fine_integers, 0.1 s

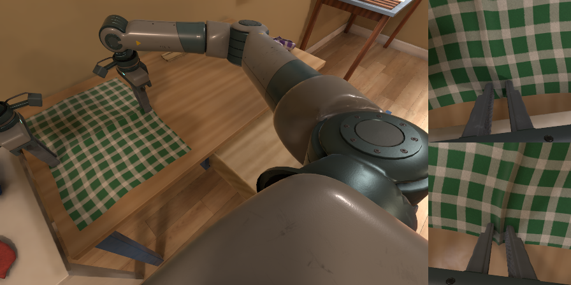R 663 -225 854, 0 0 -100, 100 0 0, 20. L 661 98 854, 0 0 -100, -100 0 0, 20. Base. Head -43 54. Camera 108 -50 1368, 42 -40 -82, -68 -73 0
66281,-22541,85359,22185,22210,-50,1988,66100,9767,85364,22226,-22200,37,2020,0,0,0,-7498,9499

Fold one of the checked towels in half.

66250,-22586,85045,22192,22218,-56,1488,66058,9864,85067,22221,-22196,38,1520,-12,18,1,-7494,9499
